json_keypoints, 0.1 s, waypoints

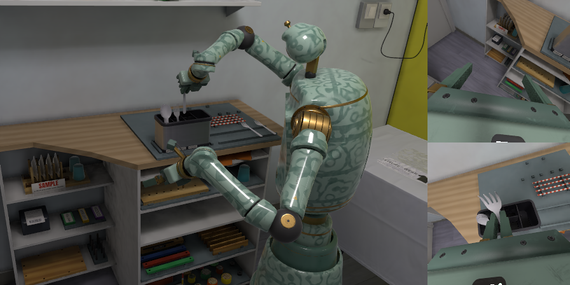R 548 -95 259, 43 -57 -70, -80 -60 -1, 8. L 535 299 92, 71 -41 -57, -49 -87 1, 110. Base. Camera 228 1472 782, 11 -90 -42, -99 -15 7
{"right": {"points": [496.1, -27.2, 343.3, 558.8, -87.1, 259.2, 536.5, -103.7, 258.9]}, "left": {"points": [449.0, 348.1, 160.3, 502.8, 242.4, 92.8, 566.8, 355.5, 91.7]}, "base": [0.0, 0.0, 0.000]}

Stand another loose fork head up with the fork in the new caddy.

{"right": {"points": [506.0, -15.0, 340.0, 570.3, -76.6, 258.5, 549.6, -92.3, 258.2]}, "left": {"points": [449.9, 347.1, 161.7, 503.7, 241.6, 93.7, 567.1, 355.2, 92.1]}, "base": [-0.5, -0.2, 0.000]}
